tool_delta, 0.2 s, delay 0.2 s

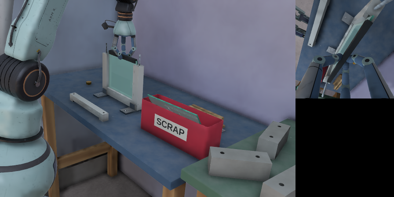R -85 307 1257, -2 100 2, 77 0 64, 6, tips 0 -14 144, 6 7 142, -6 7 142. Base. Camera 512, 2 36 93, 100 -5 0

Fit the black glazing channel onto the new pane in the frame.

R500500515500500500518t500529481i473481475m527481475 B500500500
